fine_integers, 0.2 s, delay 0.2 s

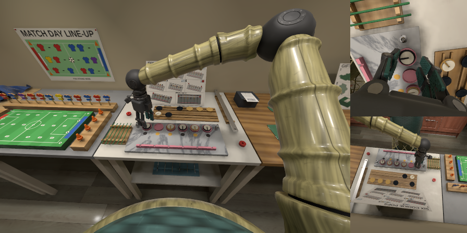R 597 183 68, 1 0 -100, 90 -43 1, 52. Camera 134 4 503, 75 3 -66, 4 -100 0
59682,18255,6823,26503,16731,47,5153

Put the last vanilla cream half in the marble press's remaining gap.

64855,16235,8282,29707,10089,54,5155
